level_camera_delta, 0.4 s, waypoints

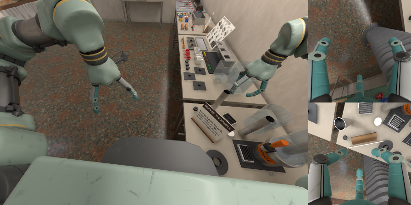R 409 363 339, -7 100 -2, -20 -3 -98, 68, tips 0 -42 147, 36 21 147, -36 21 147. L -152 303 254, 0 100 0, 100 0 -10, 142, tips 0 82 147, 71 -41 147, -71 -41 147. Base. Camera 1525, 0 81 59, 100 0 0

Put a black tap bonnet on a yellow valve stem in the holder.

R430495502499489502483t500507500i493496499m507496499 L499501500500500500500 B500500500
